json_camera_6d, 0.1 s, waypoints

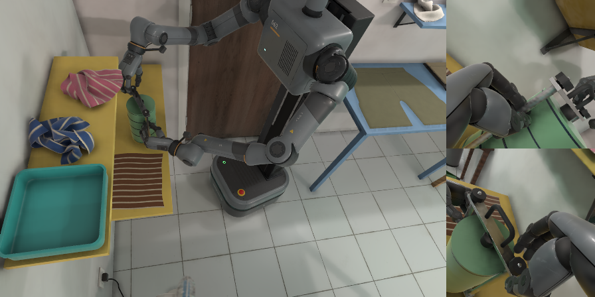R -354 -240 1072, -17 59 79, -45 67 -59, 35, tips 16 21 124, 26 72 125, 6 72 124, -13 40 67. L -300 -96 1086, -47 -77 43, 87 -32 37, 0, tips 17 -42 123, 24 -53 124, 6 -51 124, -13 -55 121. Base. Camera 1026, 14 -56 -82
{"right": {"position": [-0.354, -0.240, 1.072], "rotation": [0.877, 0.456, -0.150, -0.450, 0.670, -0.591], "gripper": 0.035, "thumb": [0.016, 0.021, 0.124], "index": [0.026, 0.072, 0.125], "middle": [0.006, 0.072, 0.124], "ring": [-0.013, 0.040, 0.067]}, "left": {"position": [-0.300, -0.096, 1.086], "rotation": [0.143, -0.550, -0.823, 0.872, -0.323, 0.367], "gripper": 0.000, "thumb": [0.017, -0.042, 0.123], "index": [0.024, -0.053, 0.124], "middle": [0.006, -0.051, 0.124], "ring": [-0.013, -0.055, 0.121]}, "base": [0.000, 0.000, 0.000]}

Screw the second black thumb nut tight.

{"right": {"position": [-0.354, -0.241, 1.072], "rotation": [0.885, 0.444, -0.142, -0.435, 0.677, -0.593], "gripper": 0.035, "thumb": [0.017, 0.020, 0.124], "index": [0.026, 0.073, 0.125], "middle": [0.006, 0.072, 0.124], "ring": [-0.013, 0.040, 0.066]}, "left": {"position": [-0.299, -0.096, 1.085], "rotation": [0.147, -0.545, -0.825, 0.868, -0.328, 0.372], "gripper": 0.000, "thumb": [0.023, -0.066, 0.113], "index": [0.022, -0.034, 0.115], "middle": [0.006, -0.053, 0.125], "ring": [-0.013, -0.049, 0.118]}, "base": [0.000, 0.000, 0.000]}
